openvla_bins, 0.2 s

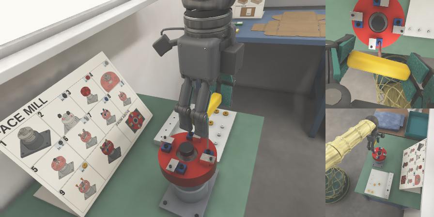R 81 6 382, 13 78 61, 60 -55 58, 83. Base. Camera 522, -14 -78 -61

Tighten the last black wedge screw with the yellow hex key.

128 129 127 116 62 76 165 128 128 128
